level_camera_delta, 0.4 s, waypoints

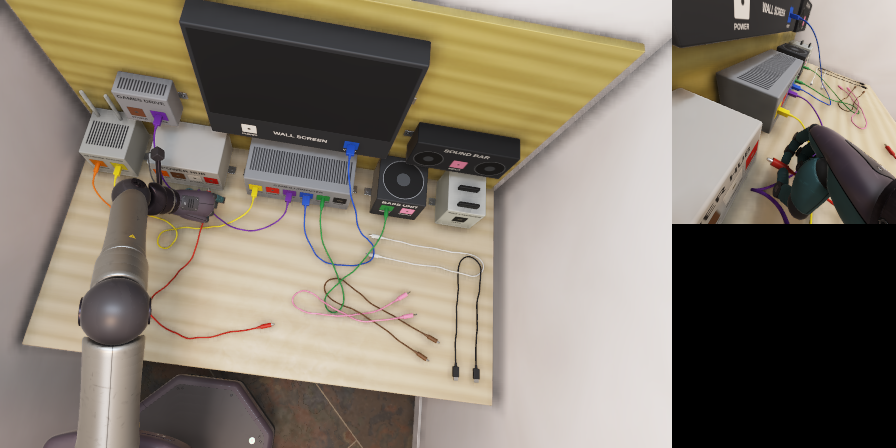R -217 1105 426, 5 93 35, 99 0 -13, 0, tips 18 36 106, 19 56 108, 7 45 62, -10 44 55, -22 42 50. Base. Camera 1158, 10 94 32, 99 -11 0

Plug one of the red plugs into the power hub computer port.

R500504512489502502500t501509495i501491494m500500500r500500500l501500501 B500500500
